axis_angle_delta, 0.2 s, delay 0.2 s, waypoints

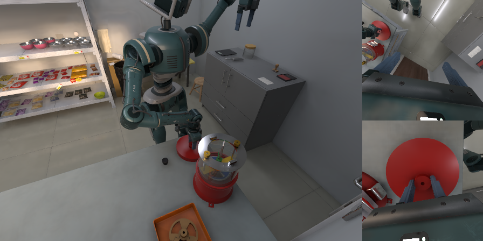R 378 -153 42, 0 0 -100, -90 43 0, 40. L 317 269 578, 0 0 -100, 0 100 0, 110. Base. Camera 763 -653 775, -52 54 -66, 72 70 1

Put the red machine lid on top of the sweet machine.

right position: 0.1 -0.1 1.8; rotation: -0.21 -0.23 -0.95 0.9; gripper: 0.0
left position: 0.0 0.0 -0.1
base: 0.0 0.0 0.0
